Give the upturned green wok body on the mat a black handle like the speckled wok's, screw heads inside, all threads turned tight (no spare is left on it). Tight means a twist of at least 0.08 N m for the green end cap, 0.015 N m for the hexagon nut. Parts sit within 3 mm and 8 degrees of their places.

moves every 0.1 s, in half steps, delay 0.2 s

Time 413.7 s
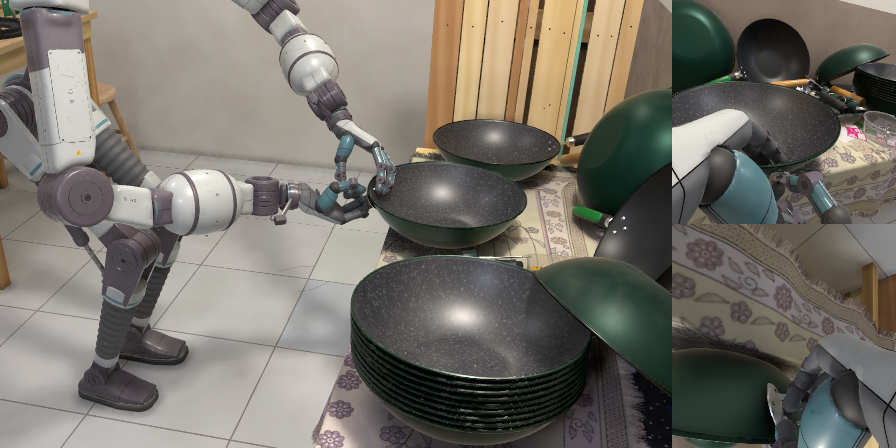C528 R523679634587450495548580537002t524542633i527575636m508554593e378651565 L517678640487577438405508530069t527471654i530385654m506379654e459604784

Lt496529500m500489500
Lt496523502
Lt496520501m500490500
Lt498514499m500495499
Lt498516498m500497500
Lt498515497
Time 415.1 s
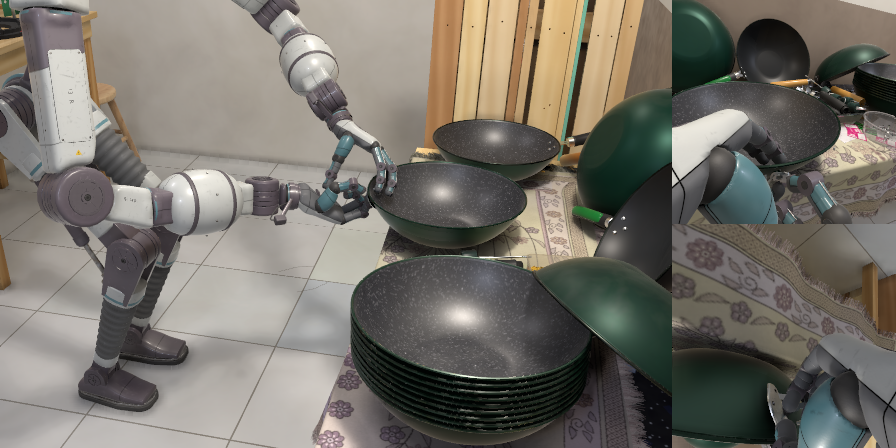C528 R523679634587450495548580537002t524542633i527575636m508554593e378651565 L517678640487577438405508530119t520514652i530384654m506365654e459604784

R477512496 L513496504504502511500
R479512496498500500500 L512496508507502515500
R481514498490508502500 L510498508507502517500
R483512497482518504500 L512498508508504519500
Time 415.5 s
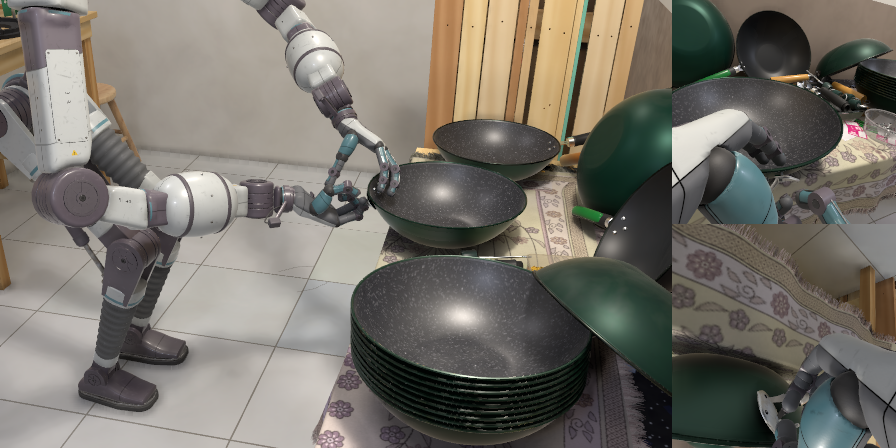C528 R519681634587450495548580536002t524542633i527575636m508554593e375651564 L519677641480577440405500531118t520514652i530385654m506365654e465597783

R484512499478524504500 L512498510508504519500e553440487
R484514499477524507500 L512496510507502517500e549442488
R484514499477524507500 L512498508507502517500e544448485
R484514499477526507500 L510498508507504517500e540454484
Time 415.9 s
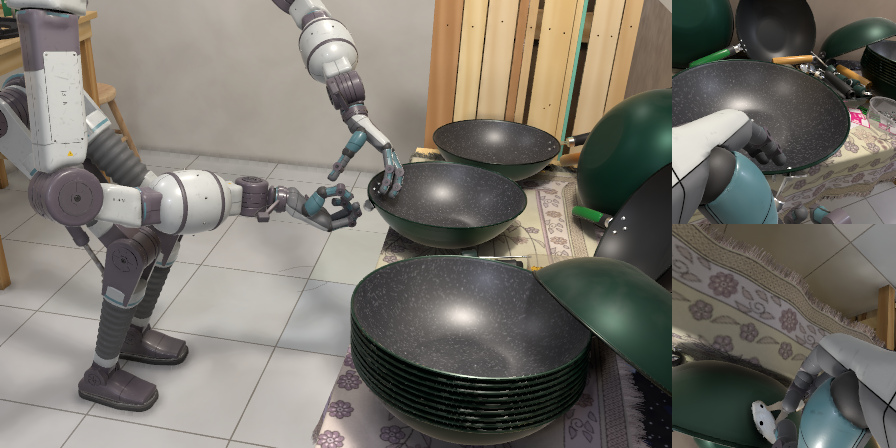C528 R515684633587453490549586516002t524542633i527575636m508554593e370654573 L521676643469577444407486533118t520514652i530385654m506365654e475586781

R488510500476526505500 L508498509505504513500e528466488
R488512500478524504500 L499502506504502509500e515480493
R492506500486516503500 L498502502
hold
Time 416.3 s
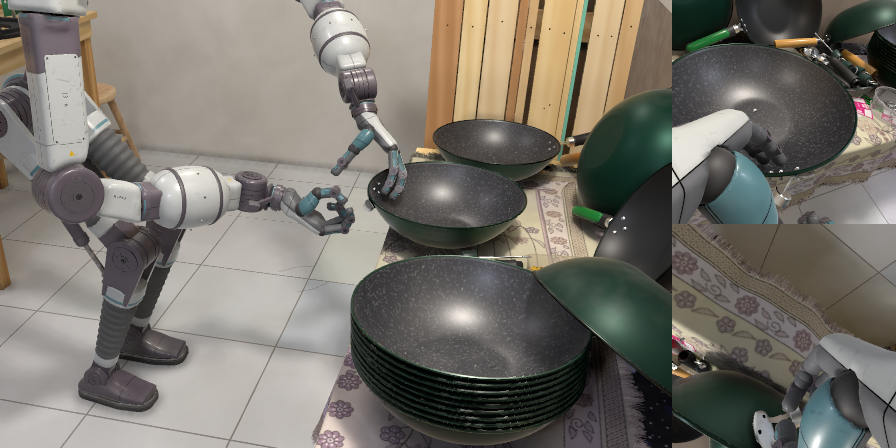C528 R512687632587454483545589492002t524542633i527575636m508554593e368657584 L521676644460575448409475534118t520514652i530385654m506365654e481579779

hold
L500500500
hold
Rt500496505i499506507m500500505
Rt500485515i497522517m499505525
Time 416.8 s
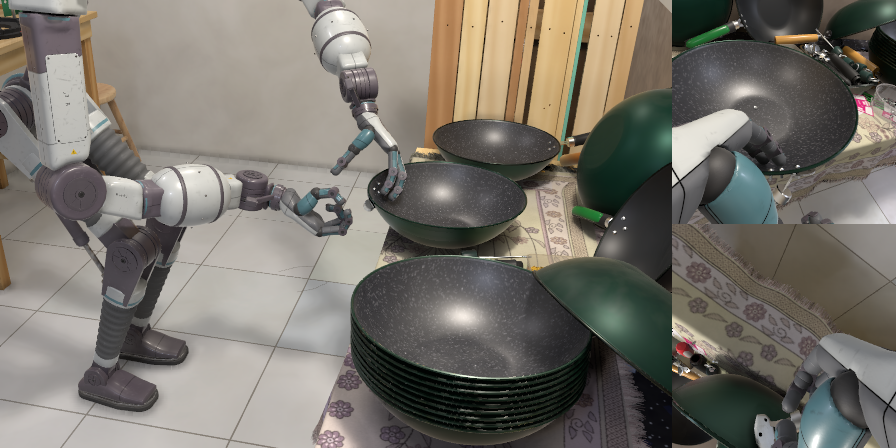C528 R511687632587454481545589489002t524542633i527575636m508554593e368657586 L521677645460576448409475534118t520514652i530385654m506365654e482579778

Rt501465521i499541519m498531551
Rt498454515i501545510m498558553
Rt497461505i504528501m499568535
Rt497477498i505513498
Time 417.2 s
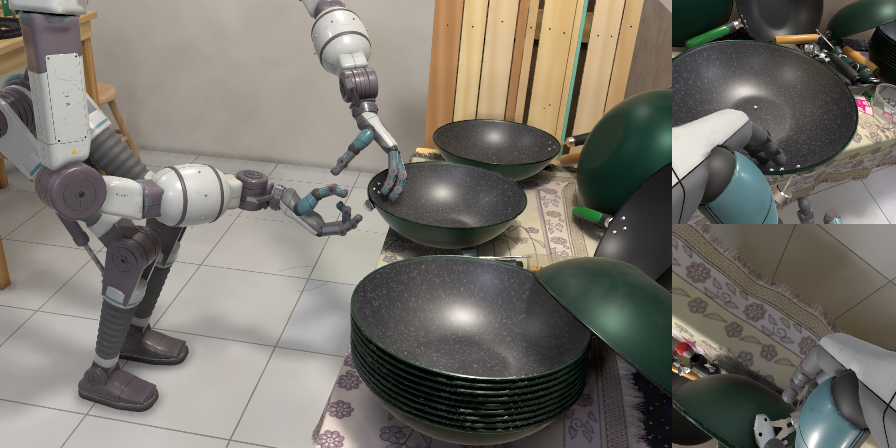C528 R511687632587454481545589489085t524502655i525621656m506593650e368657586 L521677645460576448409475534118t520514652i530385654m506365654e482579778

Rt499490497i504505498m500522501
Rm500509499
R500502500t500502501i501502500m500499500
R502504502492502502500t499506501i500498500m500494500
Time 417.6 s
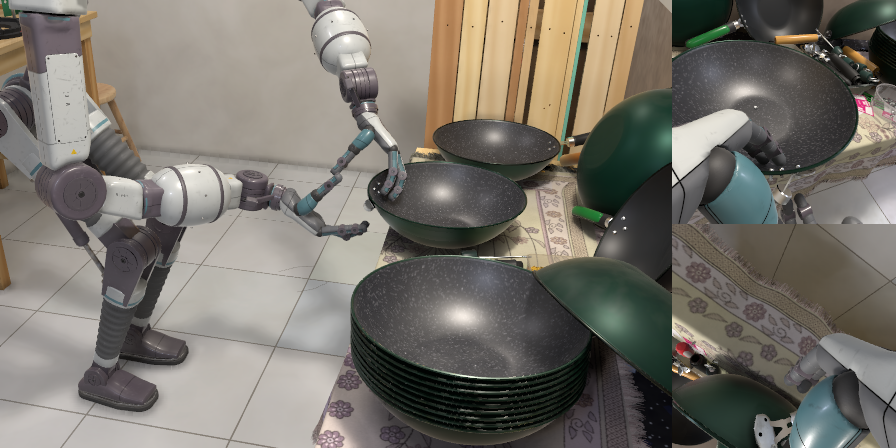C528 R511687632587454481545589489119t522487652i530625655m506628654e368657586 L521677645460576448409475534118t520514652i530385654m506365654e482579778

R505506505485504505500t499510501i500495499m500489500
R505506507481504506500t500511501i500491500m500489500
R505506507481504506500t500511500i500490499m500489500
R505506507480504504500t500511500i500490500m500489500
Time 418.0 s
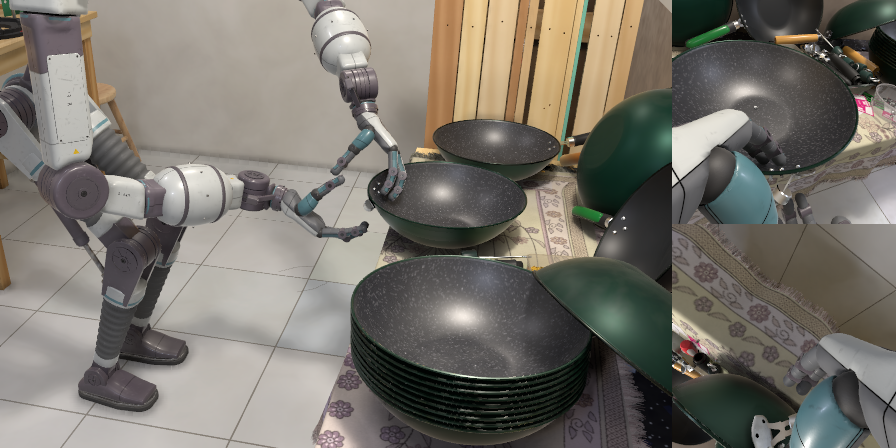C528 R512688633588455484542589480102t521496653i530619655m506618654e369657589 L521677645460576448409475534118t520514652i530385654m506365654e482579778

R507506507480504504500t500511500i500490500m500489500
R507506507481504506500t500511500i500490500m500489500
R505506507481504506500t500511500i500489500m500489500
R505506507481504506500t500510500i500489500m500488500
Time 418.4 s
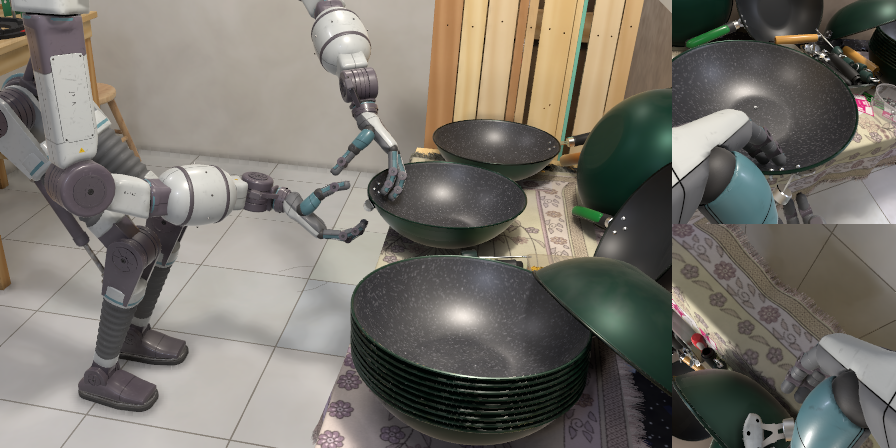C528 R514690635589457488537586464072t522511653i530605655m506603654e371657592 L521677645460576448409475534118t520514652i530385654m506365654e482579778

R505506505480504504500t500510500i500489500m500490500
R505506505480504504500t500509500i500495500m500495500
R505508507481504506500t500502500i500495500m500497500
R505506507481504506500t500502500
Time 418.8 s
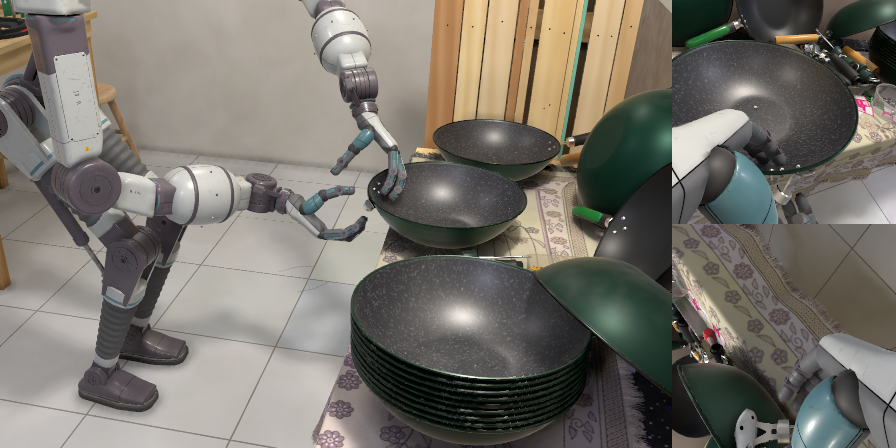C528 R515691636590458492533581452051t521522653i529594655m506592654e374658596 L521677645460576448409475534118t520514652i530385654m506365654e482579778

R505506507481504506500t500499500i500498500
R505508507480506504500t500505499i500497499m500498499
R505506507482504504500t500502500i500499500m499500500
R509500504489502504500t500503500i500498500m500499500
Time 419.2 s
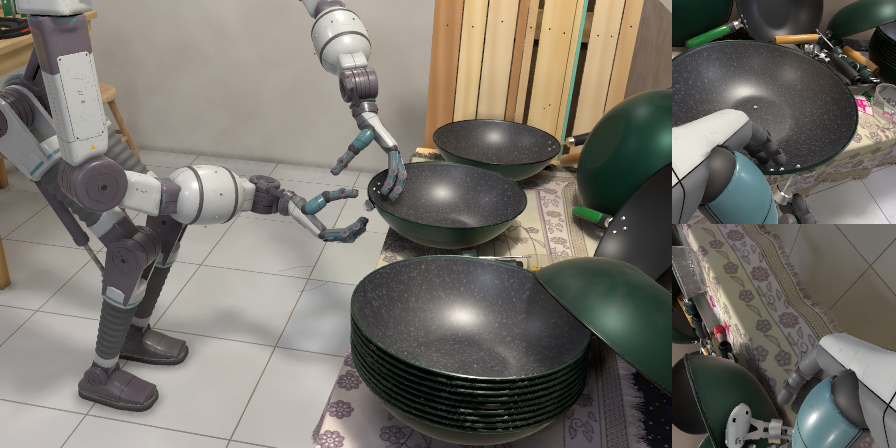C528 R516693638592461494528574439047t522523653i529591654m506591654e376658600 L521677645460576448409475534118t520514652i530385654m506365654e482579778

R512496500t500500501i500501501m500501501
R516494499
R516494499t500499500m500501500
R514494499
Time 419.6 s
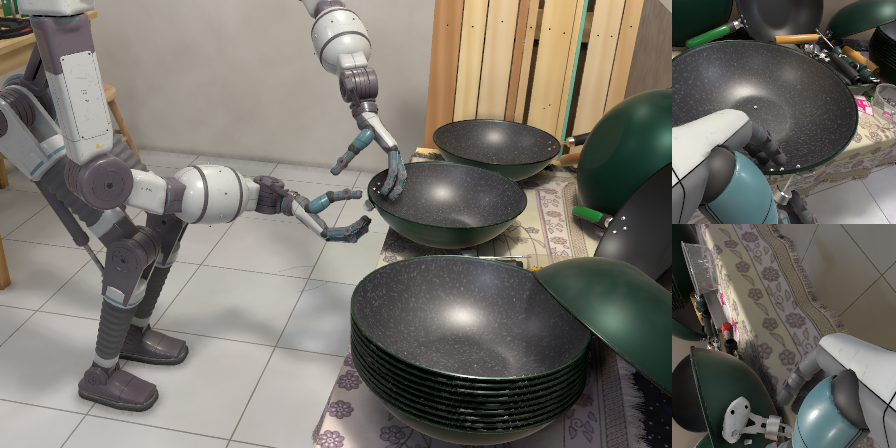C528 R519692638593463496526572435046t521525654i529591655m506591655e379658601 L521677644460576448409475534118t520514652i530385654m506365654e482579778

R514494499
R514494499
R514494499
R510496500
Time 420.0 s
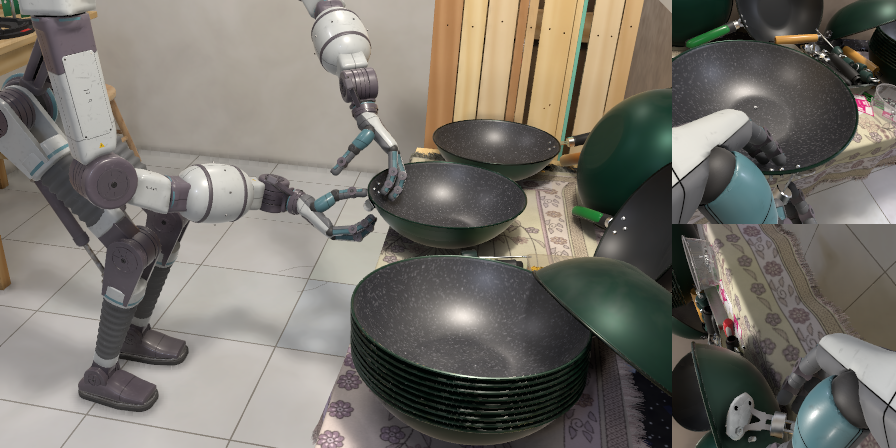C528 R522691638593463496526572435046t521525653i529591655m506591654e381658602 L521677645460576448409475534118t520514652i530385654m506365654e482579778

hold
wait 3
Rt500502500i500497500m500499500
Rt500505500i500494500m500495500
Rt500505500i500493500
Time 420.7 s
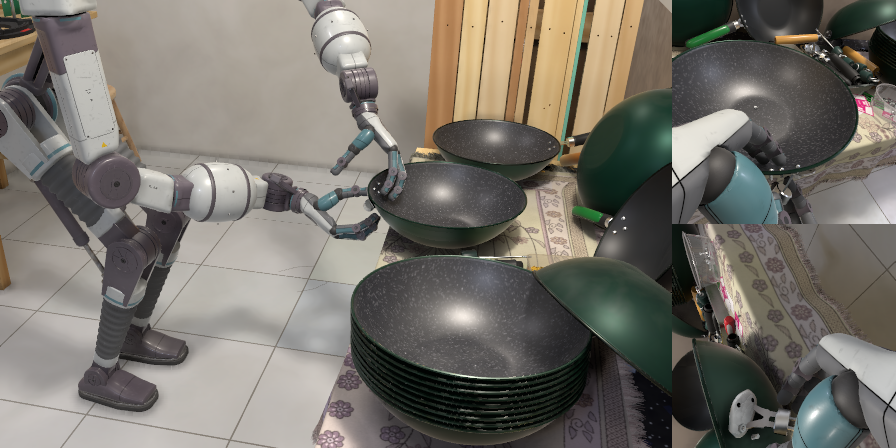C528 R523691638593463496526572435046t521525653i529591655m506591654e382657602 L521677645460576448409475534118t520514652i530385654m506365654e482579778

Rt500505500i500493500m500495500
Rt500504500i500493500m500495500
Rt500504500i500493500m500495500
Rt500504500i500493500m500495500
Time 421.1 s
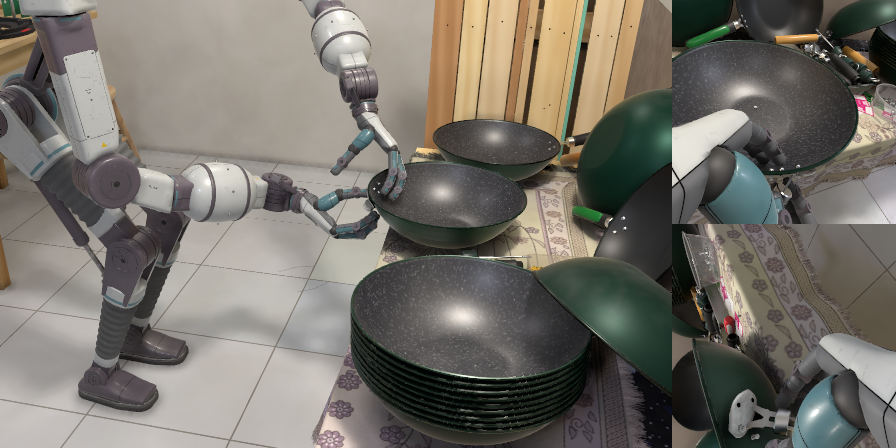C528 R523691638593463496526572435034t522530653i529583655m506586654e382657602 L521677645460576448409475534118t520514652i530385654m506365654e482579778

Rt500504500i500493500m500495500
Rt499500500i500498499m500495500
Rm500495500
Rm500495500
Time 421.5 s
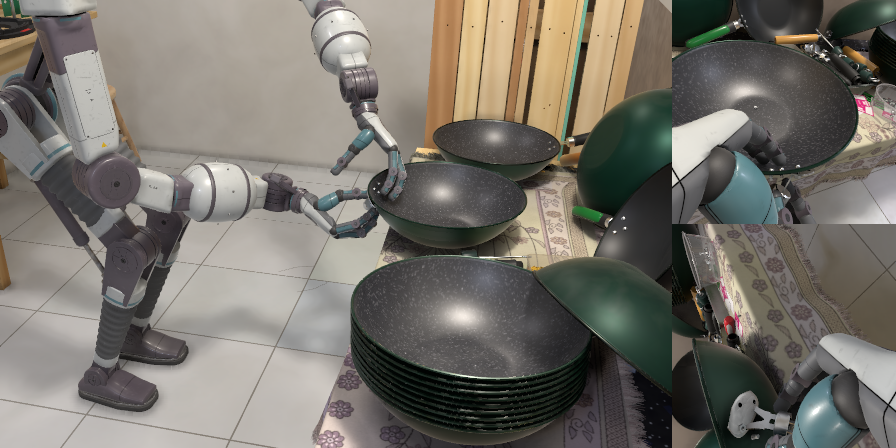C528 R523691638593463496526572435025t521533654i529577656m506579655e382657602 L521677645460576448409475534118t520514652i530385654m506365654e482579778

Rm500495500
Rm500495500
Ri501500500m500495500
Rt500501500m500495500
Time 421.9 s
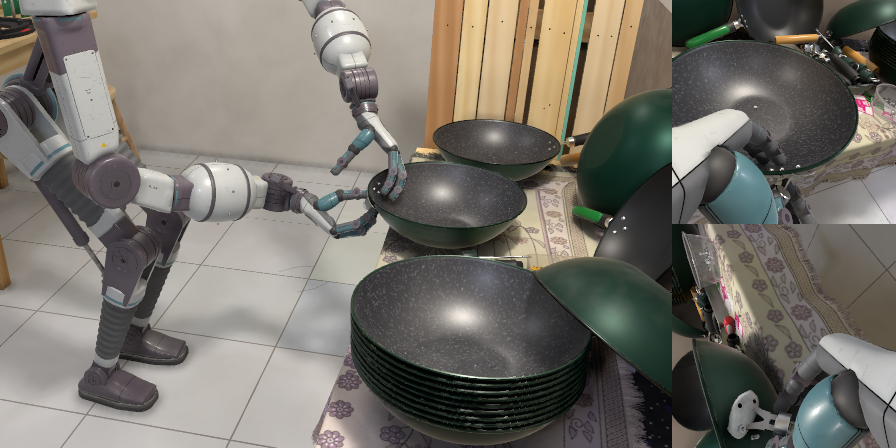C528 R523691638593463496526572435023t521532654i529577654m506573655e382657602 L521677645460576448409475534118t520514652i530385654m506365654e482579778

Rt501507499i500498499m500499499
Rt501513497i500494498m500499498
Rt501511498i500495499
Rt501510498i500494499m500497499
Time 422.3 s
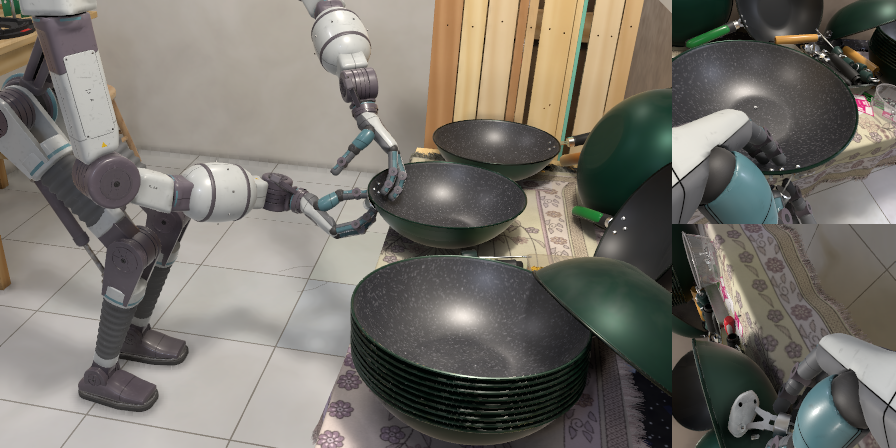C528 R523691638593463496526572435021t521533654i530577654m506571655e382657602 L521677645460576448409475534118t520514652i530385654m506365654e482579778

Rt501509498i499493498
hold
Ri499492498m500498499
Rt501510498i500492498
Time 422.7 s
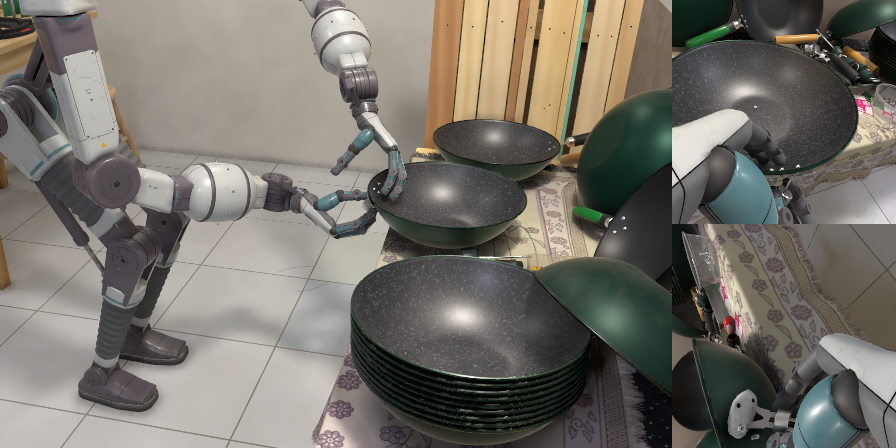C528 R523691638593463496526572435018t521536653i530577655m506571654e382657602 L521677645460576448409475534118t520514652i530385654m506365654e482579778

hold
R496498503509494502500
R495494505520486506500i499491497
R493492505526482507500t501511497m500498499
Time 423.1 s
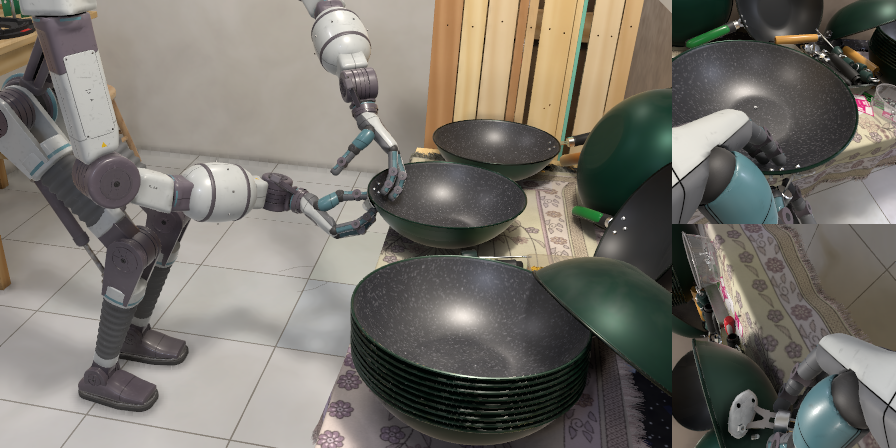C528 R523691639593463496526574438018t521536653i530577655m506570654e381658601 L521677645460575448409475534118t520514652i530385654m506365654e482579778

R491492506526482507500t501513497i499490497m500497499
R491494506524480507500
R493492504524480505500
R493492504524480505500t501512497
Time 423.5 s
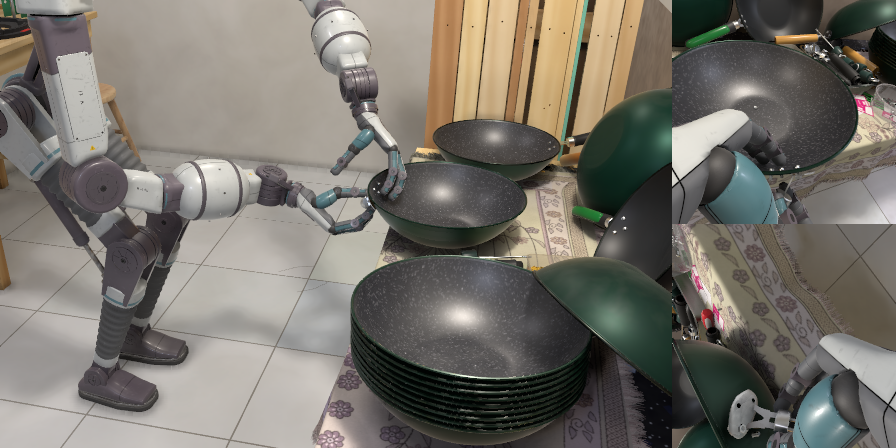C528 R522689640595468501529584455017t521536653i530577655m505570654e374658594 L521677644460576448409475534118t520514652i530385654m506365654e482579778

R492492502524480505500
R494492501523480502500
R496494501520482500500
R496494501520482500500
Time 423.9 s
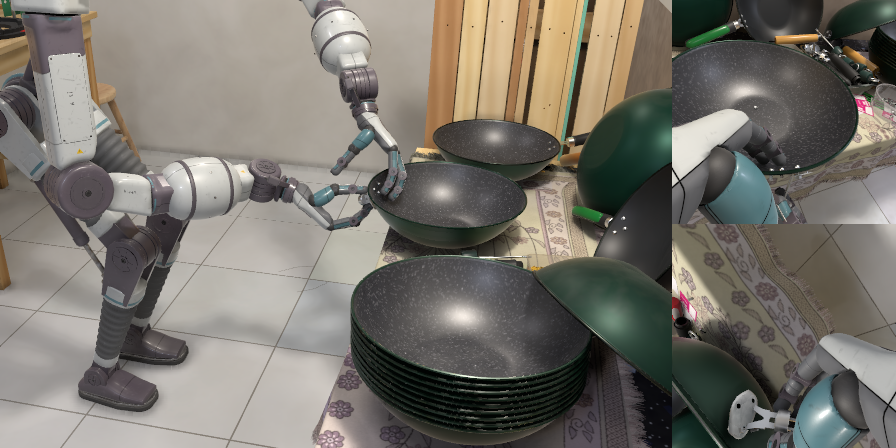C528 R520688641595471509531592475017t521536653i530577655m505570654e370656584 L521677645460575448409475534118t520514652i530385654m506365654e482579778

R494494501520482500500
R494494501520482498500
R496496499520482498500
R496496499520482498500
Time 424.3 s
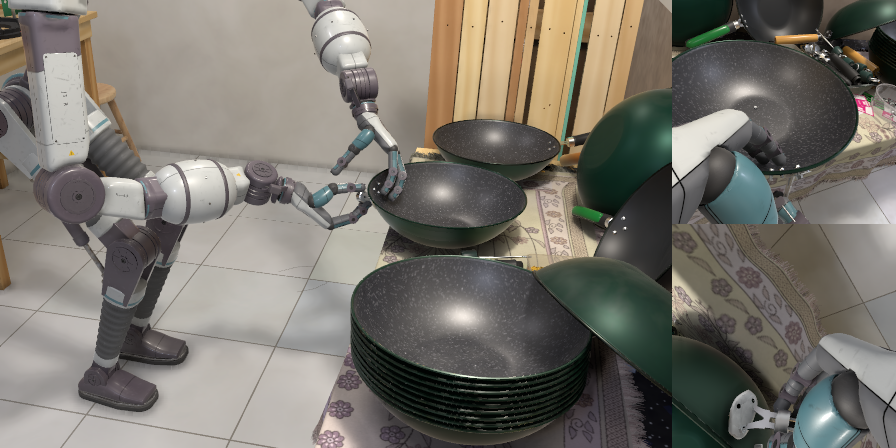C528 R519686642593468517533594494017t521536653i530577655m505570654e369655576 L521677645460576448409475534118t520514652i530385654m506365654e482579778

R496496499520482498500
R496496499520482498500
R495496497518484498500
R496498499512488498500
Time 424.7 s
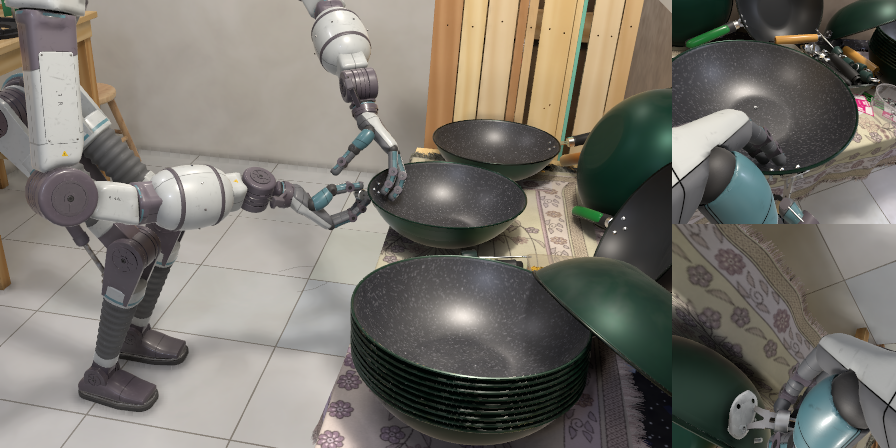C528 R518685642590463524534593516017t521536653i530577655m505570654e368653570 L521677645460576448409475534118t520514652i530385654m506365654e482579778

hold
hold
hold
R500496502510496498500
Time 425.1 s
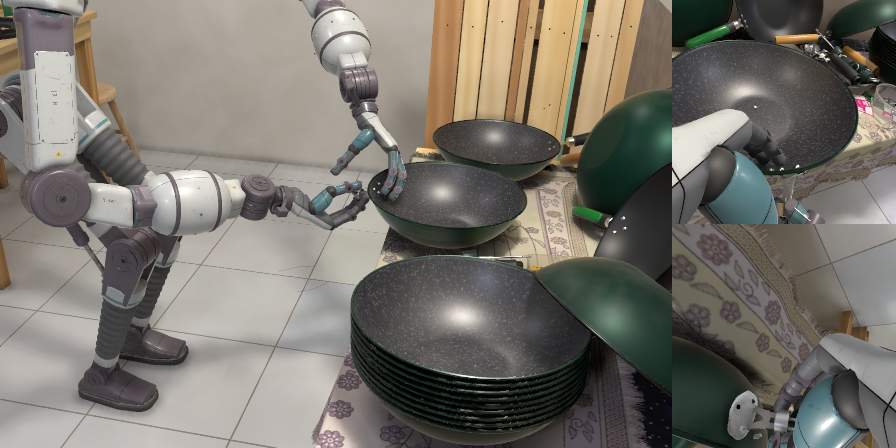C528 R518684642588460526534591523017t521536653i530577655m505570654e366653570 L521677645460576448409475534118t520514652i530385654m506365654e482579778

R498494502520492496500
R496496503522490498500
R498496500522490498500
R498496500524490495500
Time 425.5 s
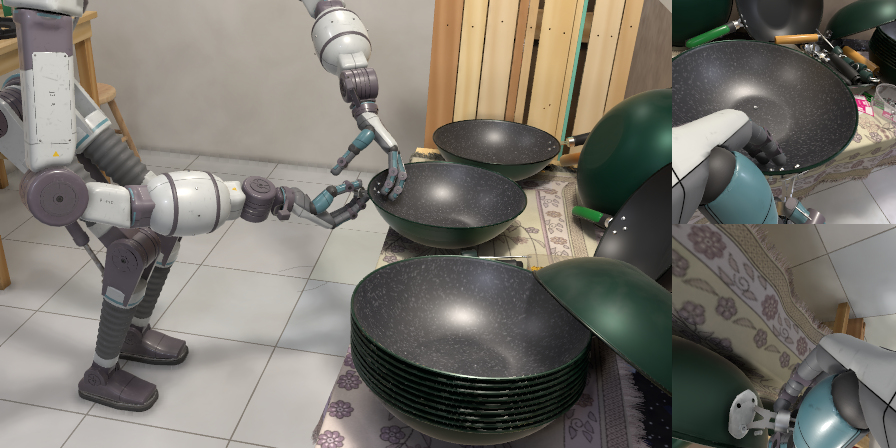C528 R517683643586456526534587534017t521536653i530577655m505570654e361655577 L521677645460575448409475534118t520514652i530385654m506365654e482579778

R496496503524490495500
R498494500524490495500
R498494498524490495500
R498496498524490495500
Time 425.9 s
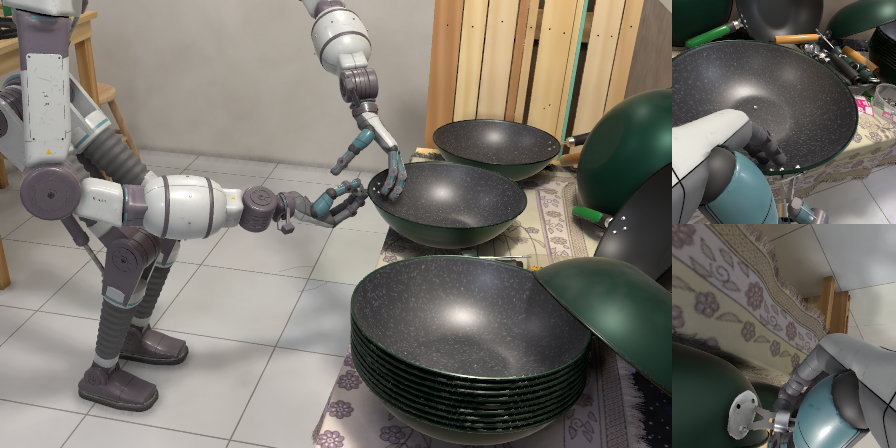C528 R517682643583450524534580550017t521536653i530577655m505570654e357656589 L521677645460576448409475534118t520514652i530385654m506365654e482579778

R498494500525488495500i500489496m501499499
R498494500527488495500
R498494498527488493500
R498496498525488493500
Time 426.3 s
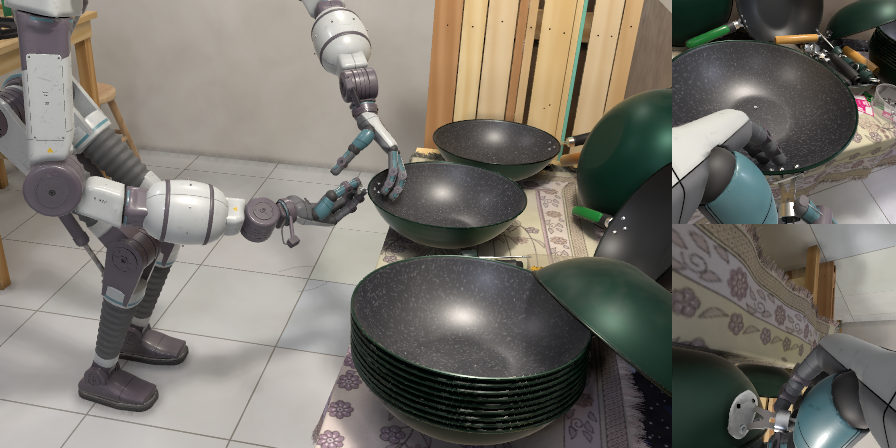C528 R516681642579442521531567567017t521536653i530577654m506570654e359657594 L521677645460576448409475534118t520514652i530385654m506365654e482579778

R498494498525486493500
R497494496527486493500
R497496496527488493500
R497496496525488493500
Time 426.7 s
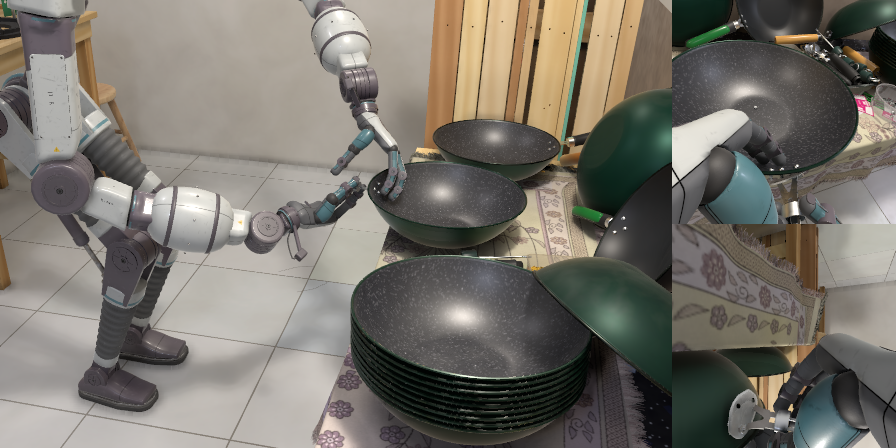C528 R515679642573434515526548583017t521536653i530577654m506571654e363658596 L521677645460576448409475534118t520514652i530385654m506365654e482579778

R497494496525488493500
R497496496527488495500
R497496496527486493500
R497496496525486493500
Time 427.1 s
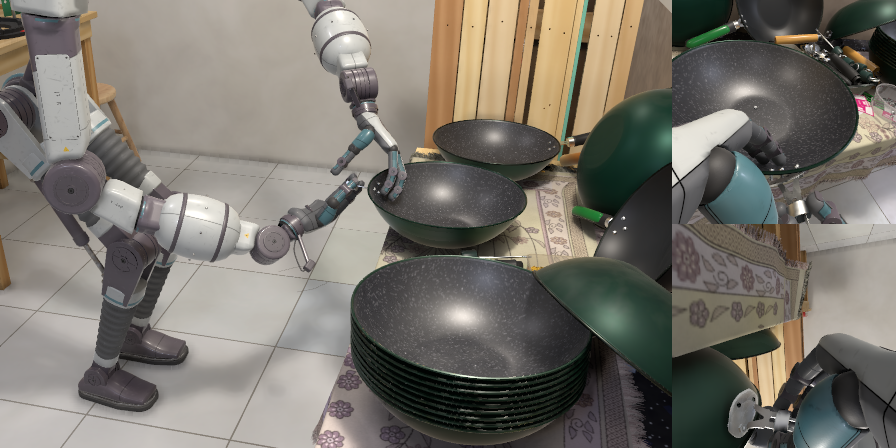C528 R515678641570429509521532592017t521536653i530577654m506571654e369658598 L521677645460576448409475534118t520514652i530385654m506365654e482579778

R497498496523488493500
R498498498515494495500
hold
hold
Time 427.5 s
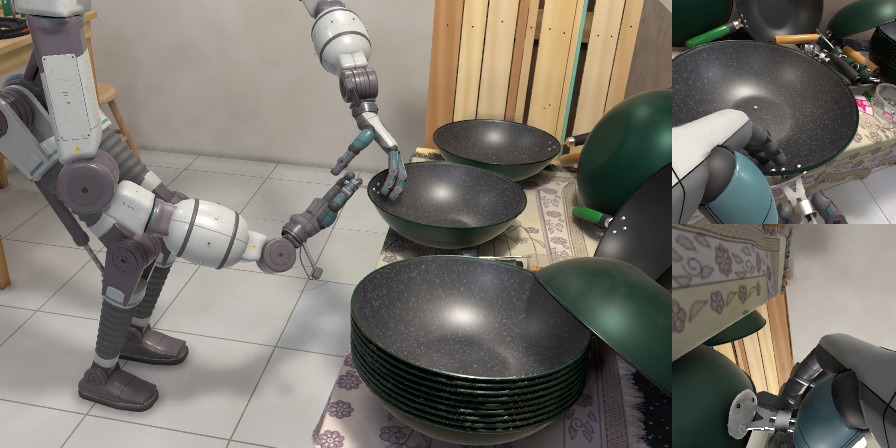C528 R514677640565424502513514598017t521536653i530577654m506571654e375658600 L521677645460576448409475534118t520514652i530385654m506365654e482579778

hold
R500500500
hold
R500500502502500500500 L498500498
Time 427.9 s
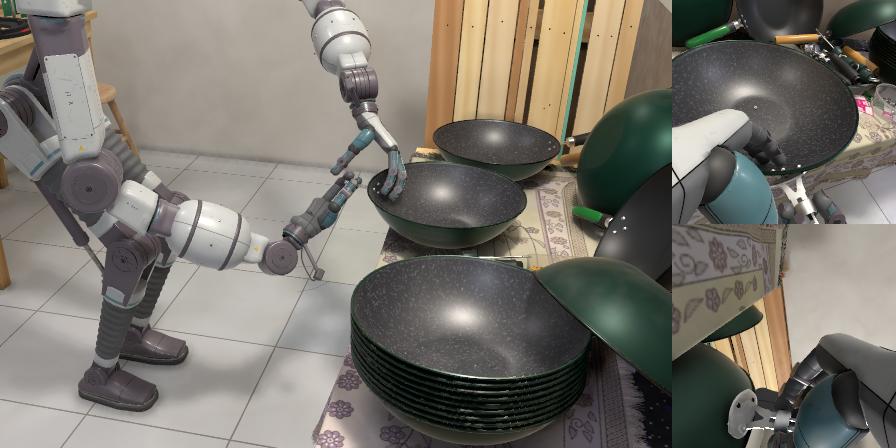C528 R514677640565424501513513598017t521536653i530577654m506571654e375658600 L521677645460576448409475534118t520514652i530385654m506365654e482579778

R500500502506500499500 L498500498500498500500
R500498502506500499500 L497500496
R500498502506500499500 L497500496
L497500496500498500500
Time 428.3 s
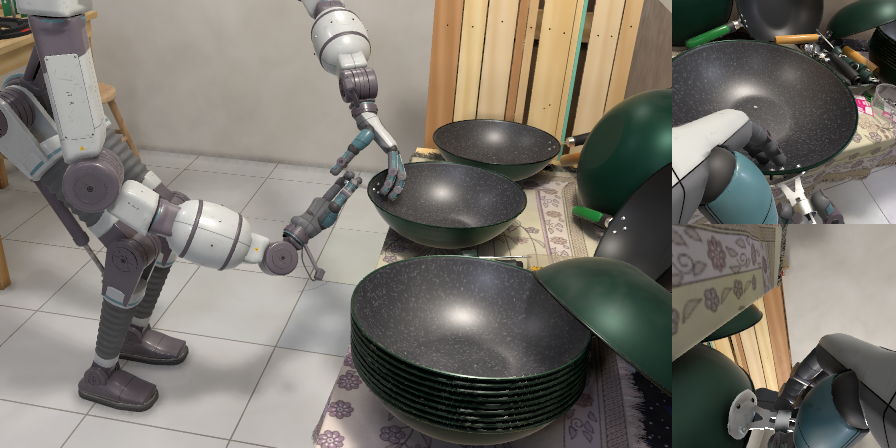C528 R514677640565424499513510599017t521536653i530577654m506571654e376658601 L521677644460576448409475533118t520514652i530385654m506365654e481579779

R500500502502500498500 L498500498
R502500500
R502502500502502498500
R502502502499502496500
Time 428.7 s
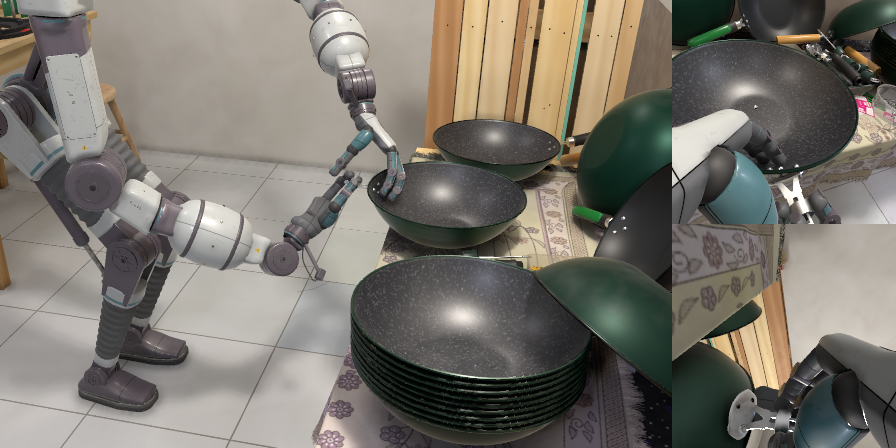C528 R514677640564423497513508599017t520536653i530577654m506571654e377658602 L521677644461576448409475532118t520514652i530385654m506365654e481580779

R501502504
R500500502500502498500
R498500500502502498500
R500500498
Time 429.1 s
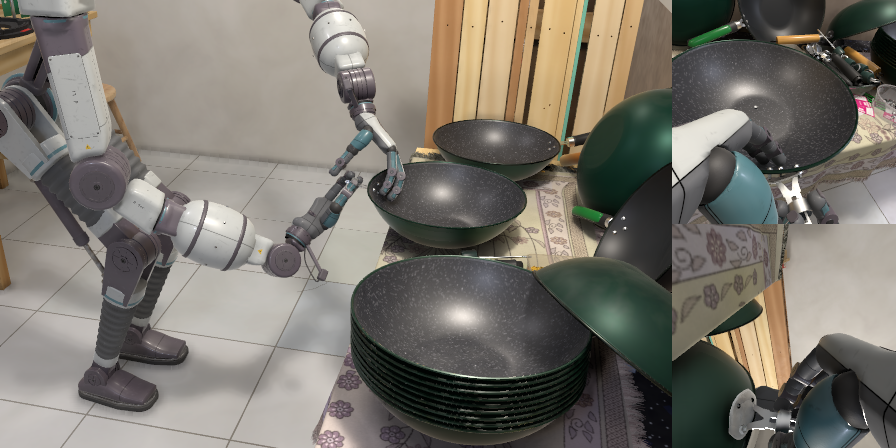C528 R514678641562422497514508599017t520536653i530577654m506571654e378658603 L521677644461576448409475532118t520514652i530385654m506365654e481580779

R502502498500500498500
R502502500500502498500
R502502502500502498500t503512497m500498500
R500500502502502498500 Li500501501
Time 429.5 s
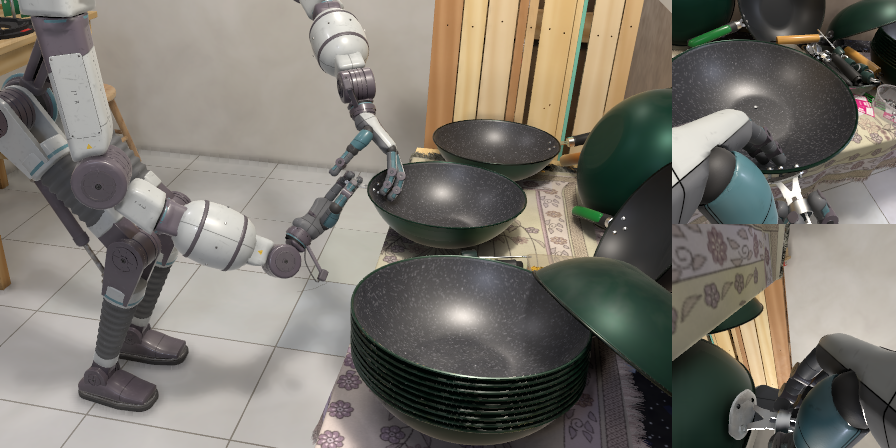C528 R514678641561421496515507599017t520536653i530577654m506571654e380658604 L521677644461576448409475532118t520514652i530385654m506365654e481580779

R500500502501502496500
Li499502501
R502500500500500498500 Li499503501
hold
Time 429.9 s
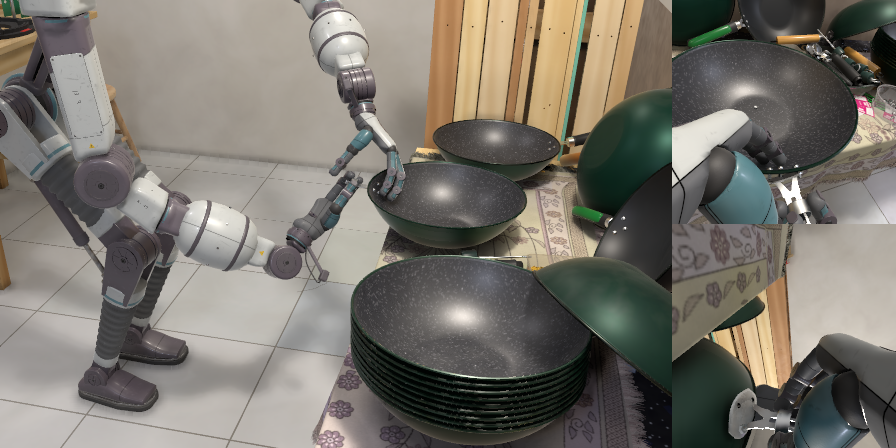C528 R514678641559419495517506598017t521536653i530577654m506571654e381658605 L521677644461576448409475532118t520514652i530385655m506365654e481580779

Li499503500
L498502500i500501499
Li500498498
hold
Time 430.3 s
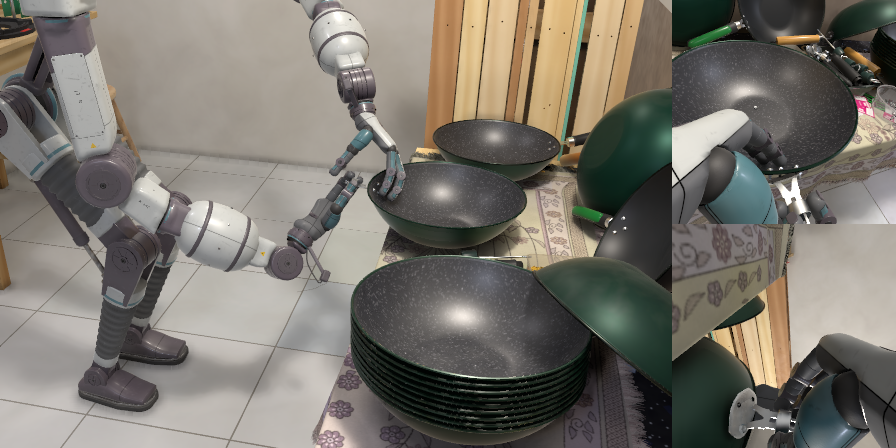C528 R514678641559419495517506598017t521536653i530577654m506571654e381657605 L521676644461576448409475532118t520514652i529386655m506365654e481580779

R500500500500500502500 Li501499499
R498498498499498506500
R498498498499498506500 Li501502501
R498500500 Li500502502
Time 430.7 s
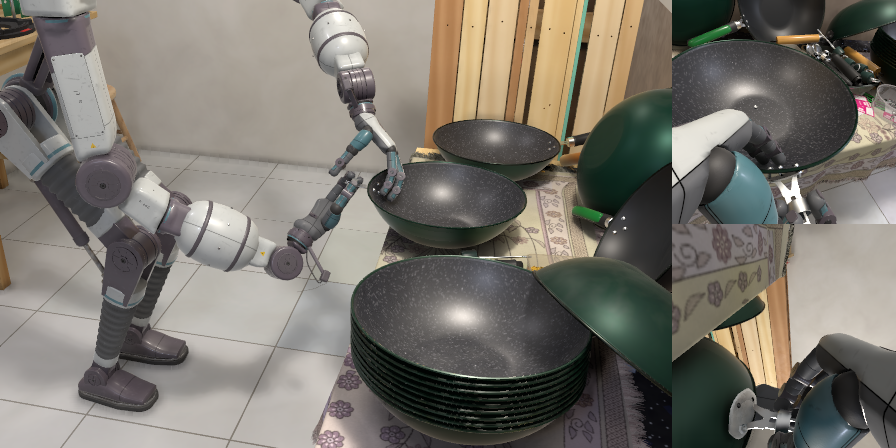C528 R514678641560420496516507598017t521536653i530577654m506570654e380658604 L520677644461576448409475532119t520514652i530384653m506365654e480580779

R500504502502498500500 Lm500501499
Li499501501m500501500
R502500500500500500500 Li498502500
R500500500 Li498503499
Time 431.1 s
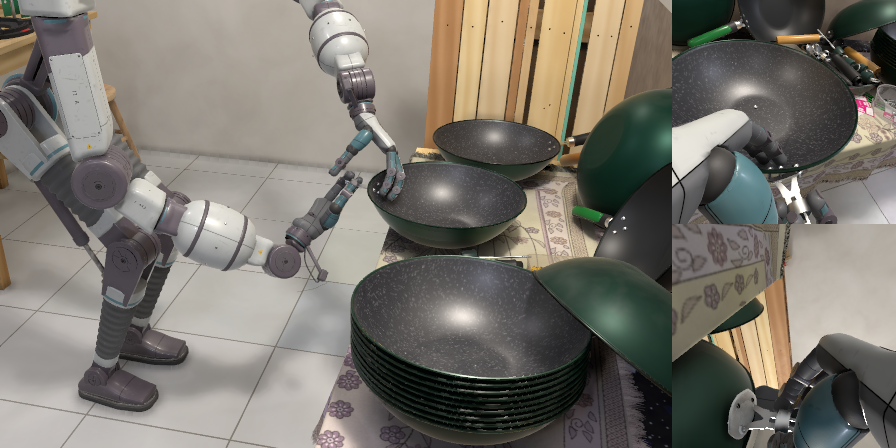C528 R514678641561421496515506599017t521536653i530577654m506570654e380658604 L520677644461576448409475532118t520514652i531385655m506366654e480580779

R500500500500502498500 Li498502499
R502502500 Li499502499
Li500502500
R502502502502500498500 Li501502501m500499500
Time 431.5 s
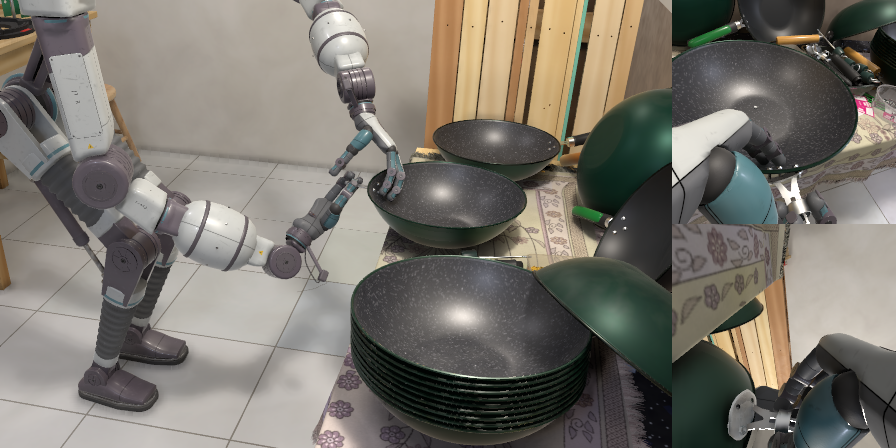C528 R514678641561421495516507599017t520536653i530577654m506570654e380658605 L520677644461576448409475532118t520514652i529385654m506366654e481580779

Li502502501
R502500502500502498500 Li502503502
R500500500500502498500 Li501504502
hold
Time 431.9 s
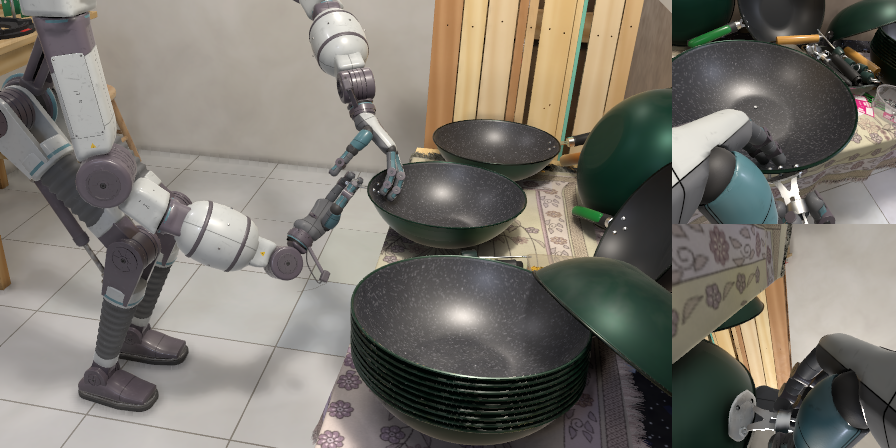C528 R515678641560420495516506599017t520536653i530576654m506571654e381657605 L520677644461576448409475532118t520514652i531385654m506365654e480580779

R502502498500500498500 Li498504500
R502502500t504512497 Li497502499
R502502502502500498500 Li496498498
R502500502502502498500 Li496498498
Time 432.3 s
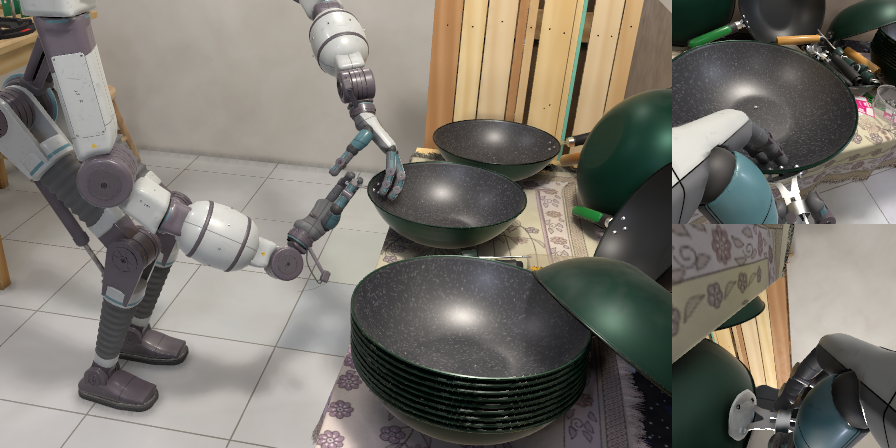C528 R515678641558419495517506598017t520536653i530576654m506571654e382657605 L521677644461576447409475532118t520514652i530385655m506365654e480580779

R502500500500502498500
Li500502500
Li503506501
Li506509502
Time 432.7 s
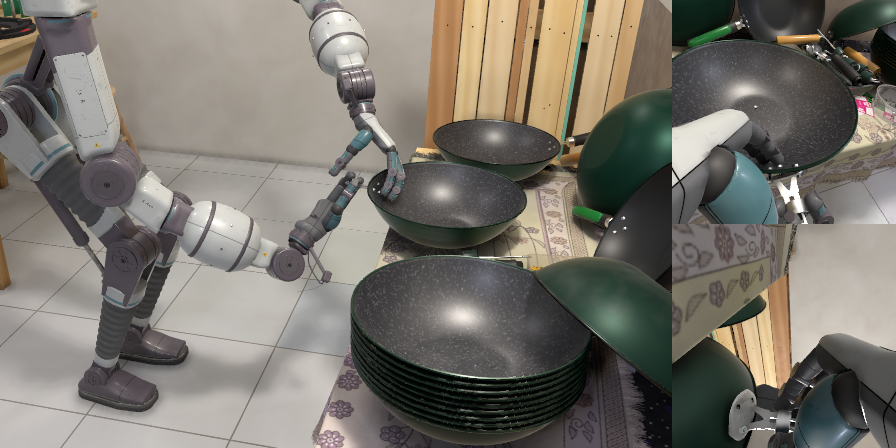C528 R515678641557418494518506598017t520536653i530576654m506571654e383657606 L520677644461576448409475532119t520514652i527382653m506365654e480580779

Li507509503
hold
Li501505502
Li495502500
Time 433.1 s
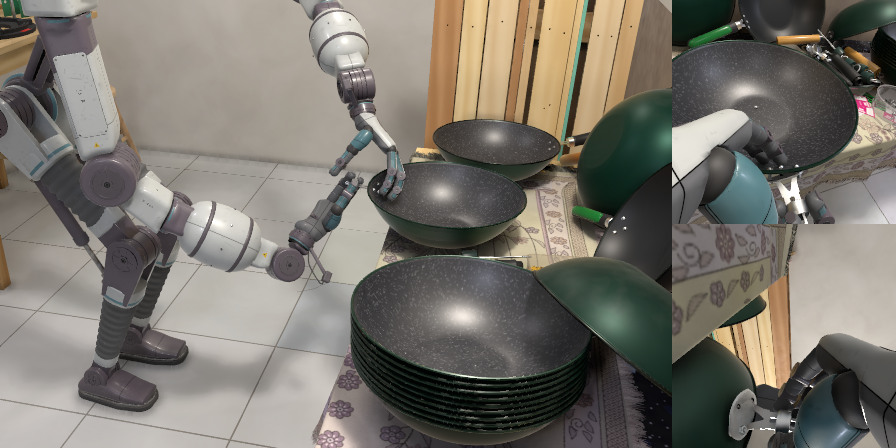C528 R515678641557418494518506598017t520536653i530576654m506571654e383657606 L521677644461576448409475532117t520514652i535388656m506365654e480580779

Li493499499
R500500500502498502500 Li493495498
R500498500505498503500 Li493493497
Li493494497
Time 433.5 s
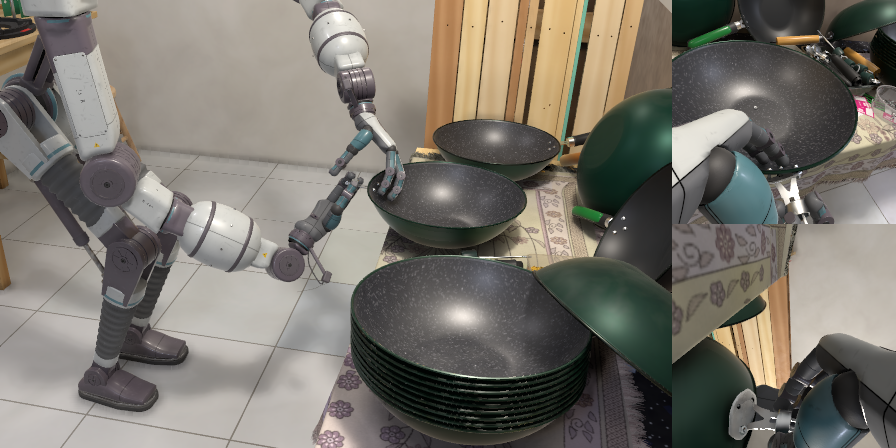C528 R515678641557418494518506598017t521536653i530576654m506571654e383657606 L520676644461576447409475532118t520514652i531387655m506365654e480580779

L500500500i497497498
R500502498 Li502503500m500501500
Li505505502
R502502500 Li505505502m499501500
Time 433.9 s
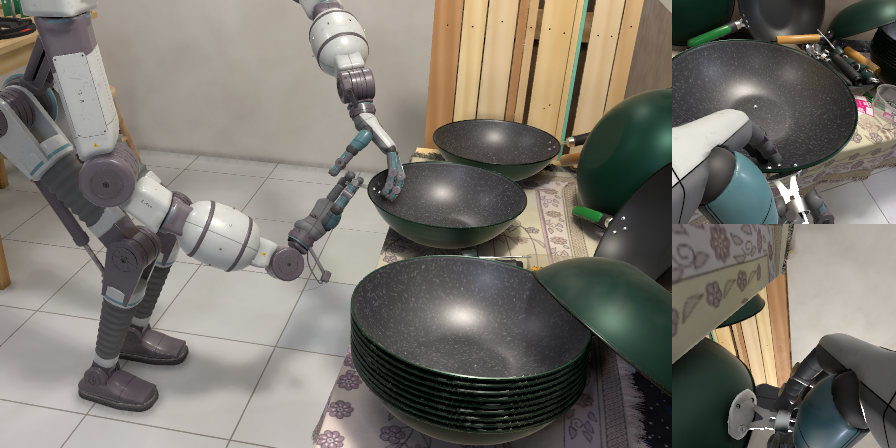C528 R515678641558419493517504598017t521536653i530576654m506570654e383657606 L520677644461576448409475532119t520514652i524380652m506365654e480580779

Li506507503
R502500502 Li506508503
R500500502 Li504508503
R500498502 Li500508501m501500500
